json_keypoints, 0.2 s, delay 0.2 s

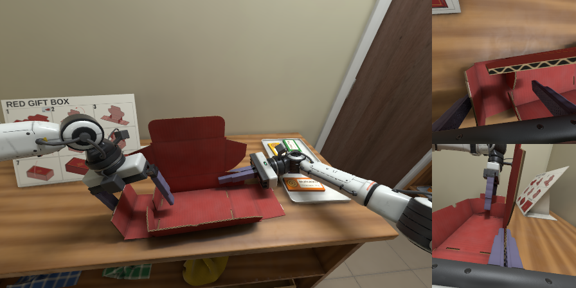R 528 -83 45, -1 99 -17, 100 1 0, 2. L 456 144 42, 0 -24 -97, 1 -97 24, 128. Base. Camera 157 -12 450, 81 -11 -57, -14 -99 0
{"right": {"points": [528.4, -201.6, 65.2, 516.3, -83.4, 45.1, 538.8, -83.2, 45.0]}, "left": {"points": [456.6, 173.3, 158.6, 456.9, 72.7, 59.9, 455.7, 216.3, 24.4]}, "base": [0.0, 0.0, 0.000]}

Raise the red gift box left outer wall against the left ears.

{"right": {"points": [528.0, -201.8, 62.2, 517.2, -83.6, 42.1, 537.5, -83.5, 42.0]}, "left": {"points": [457.2, 163.5, 144.5, 457.6, 65.5, 43.1, 456.2, 210.0, 11.4]}, "base": [0.1, 0.1, 0.000]}
